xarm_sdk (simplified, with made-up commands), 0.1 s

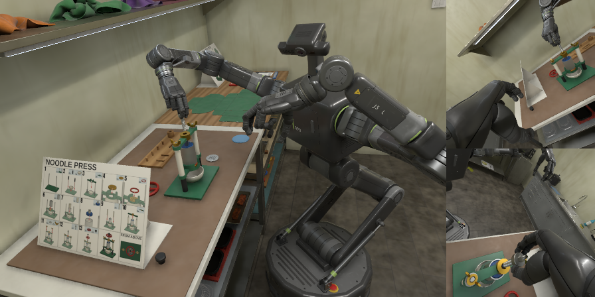R 513 -208 319, 0 0 -100, 1 100 0, 22, tips 16 28 124, 24 65 125, 7 65 125, -11 43 56, -22 42 51. L 440 235 384, 22 -20 -96, -71 64 -30, 66, tips 15 -6 124, 24 -87 125, 7 -88 125, -10 -41 66, -21 -39 60. Base. Camera 830 823 736, -36 -80 -48, -88 46 -10
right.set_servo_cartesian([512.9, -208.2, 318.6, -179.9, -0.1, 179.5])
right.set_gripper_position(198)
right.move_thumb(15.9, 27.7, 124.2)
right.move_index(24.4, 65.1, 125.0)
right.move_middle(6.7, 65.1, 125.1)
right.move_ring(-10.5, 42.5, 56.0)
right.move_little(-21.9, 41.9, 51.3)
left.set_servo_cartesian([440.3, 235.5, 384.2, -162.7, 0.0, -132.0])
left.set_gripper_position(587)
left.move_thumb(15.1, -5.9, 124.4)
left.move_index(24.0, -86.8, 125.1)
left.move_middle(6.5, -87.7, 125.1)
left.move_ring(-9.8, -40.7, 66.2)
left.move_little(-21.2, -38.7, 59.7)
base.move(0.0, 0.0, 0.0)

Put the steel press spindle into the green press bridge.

right.set_servo_cartesian([513.8, -208.6, 312.6, -180.6, 0.3, 179.5])
right.set_gripper_position(67)
right.move_thumb(17.0, 45.1, 119.0)
right.move_index(22.9, 56.2, 122.3)
right.move_middle(6.3, 56.4, 121.9)
right.move_ring(-10.7, 42.8, 55.6)
right.move_little(-21.1, 41.1, 52.1)
left.set_servo_cartesian([440.2, 235.4, 384.3, -162.8, 0.0, -132.0])
left.move_thumb(14.8, -5.6, 124.4)
left.move_index(23.9, -87.0, 125.1)
left.move_middle(6.6, -87.5, 125.0)
left.move_little(-21.0, -38.6, 59.8)
base.move(-0.3, 0.0, 0.0)
